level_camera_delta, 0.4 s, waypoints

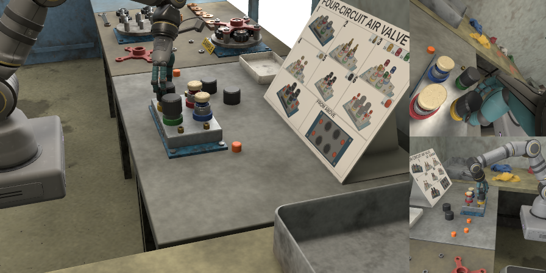R -106 461 1077, 1 100 -1, -27 0 -96, 44, tips 12 11 105, 20 67 106, 5 66 106. Base. Camera 562, -1 49 87, 100 2 0

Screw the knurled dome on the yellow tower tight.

R501500499500414500511t500495500i500506500m500506500 B500500500
